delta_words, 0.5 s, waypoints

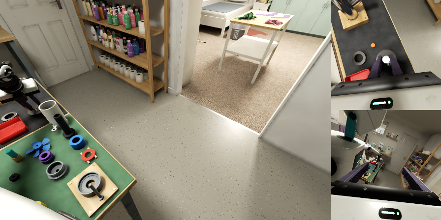R 258 71 32, -84 7 53, 50 -27 82, 128. L -623 487 543, -26 90 36, 81 0 58, 29. Base. Camera 524, 0 69 73, 100 0 0

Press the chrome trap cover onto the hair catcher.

R right 0 L right 1 up 104 tipaway 0 close 29
